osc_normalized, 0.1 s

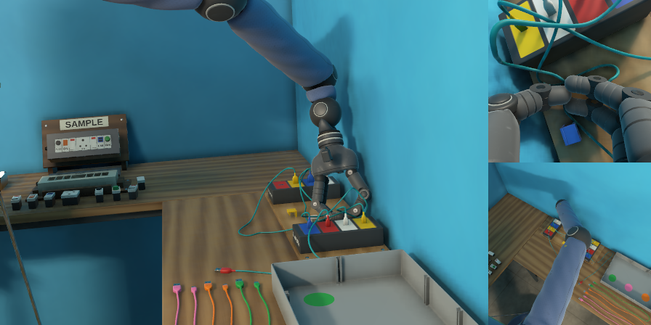R 898 -142 26, -5 -48 -87, -81 53 -25, 0, tips 0 -10 160, 15 3 161, -15 5 161. Base. Camera 339 -1481 537, 23 94 -24, 96 -26 -6

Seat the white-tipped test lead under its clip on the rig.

[0.005, 0.004, 0.004, -0.006, -0.014, -0.022, 1.00, 0.000, 0.000, 0.000, 0.000, 0.000, 0.000, 0.000, 0.000, 0.000, 0.000, 0.000, 0.000]
